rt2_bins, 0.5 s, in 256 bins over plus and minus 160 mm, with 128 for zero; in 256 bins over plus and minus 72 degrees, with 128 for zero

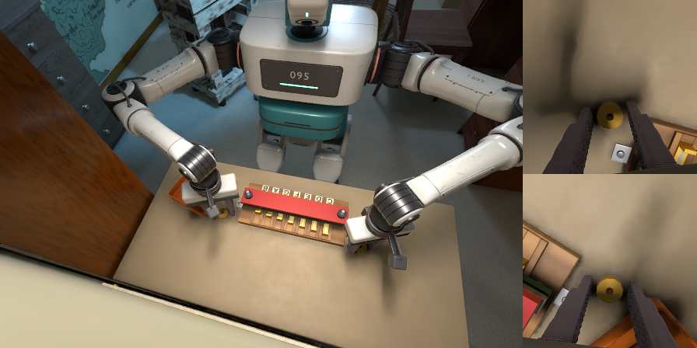R 453 -155 14, 0 0 -100, 41 -91 0, 45. L 461 229 15, 0 0 -100, 41 -91 0, 43. Base. Camera 704 79 715, -49 -19 -85, -25 97 -7

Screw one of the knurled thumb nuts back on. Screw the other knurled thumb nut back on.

0 128 128 135 128 128 128 254 128 128 135 128 128 128 255 128 128 128
